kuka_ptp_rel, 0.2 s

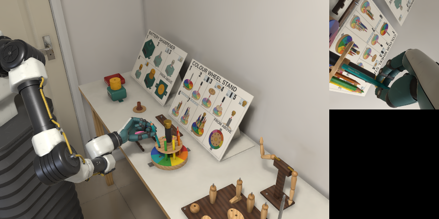R joints -46 37 101 -95 -53 55, 263 -466 961, 37 -93 -3, 93 37 8, 7, tips 15 36 124, 24 58 126, 6 57 125, -10 40 64, -22 39 57. Torso joints 451. Base. Camera -662 -943 1746, 76 35 -55, 38 -92 -5

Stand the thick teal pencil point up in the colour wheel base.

PTP_REL {A1 1.04, A2 -1.02, A3 -0.61, A4 -0.52, A5 1.13, A6 -2.75}
GRIP(3.9)
